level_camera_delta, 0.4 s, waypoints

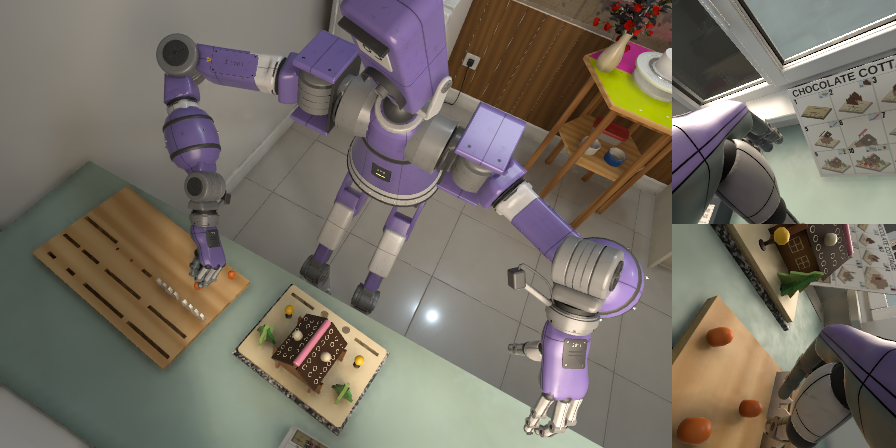R -188 991 488, -44 82 -36, 63 0 -78, 10, tips 15 29 124, 15 65 126, 7 44 74, -10 40 66. L 385 661 177, 0 100 0, -3 0 100, 96, tips 15 12 123, 21 -106 124, 4 -106 125, -13 -107 122. Base. Camera 1057, 12 82 56, 99 -14 0

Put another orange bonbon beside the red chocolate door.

R500528500500500500501t501500501i500500500m500500500r500500500 L500500500
